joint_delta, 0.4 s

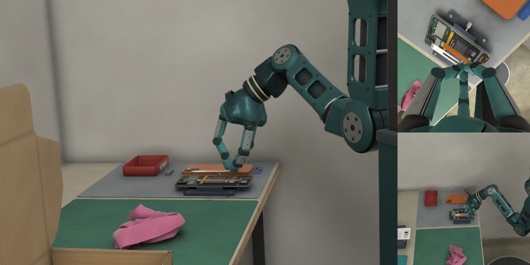R joints -3 -4 121 42 -79 134, 412 119 58, 15 22 -96, -55 -79 -27, 0, tips 0 -7 153, 7 4 153, -7 4 153. Torso joints 734. Base. Camera -823 703 395, 91 -38 -19, -39 -92 -6

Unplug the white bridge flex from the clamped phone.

R335426536439596554500t500503498i496497497m505497497 B500500500
